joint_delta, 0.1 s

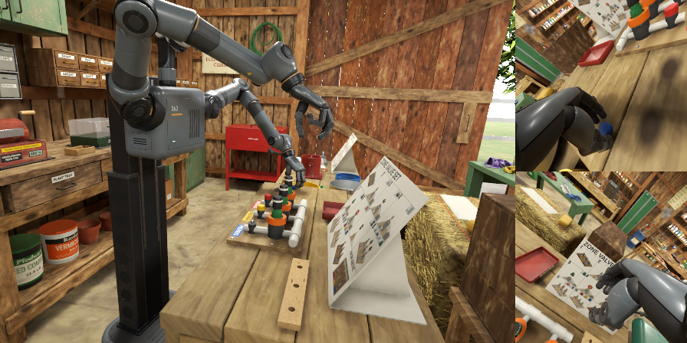R joints 137 61 -123 112 95 -45 64, 608 -78 334, 0 -1 -100, 98 18 0, 37, tips 17 20 124, 26 74 125, 6 74 124, -13 41 66. L joints 9 111 -47 122 98 -10 -9, 437 426 24, -1 0 -100, -90 44 1, 32, tips 17 -23 124, 26 -71 125, 6 -71 124, -13 -40 66. Torso joints 667. Base. Camera 784 -913 431, -36 90 -25, 92 38 4

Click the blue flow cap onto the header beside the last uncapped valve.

Rt500500500i500500500m500500500r500500500 L495494497499472506520492t500497500i500505500m500505500r500499499 B500500500
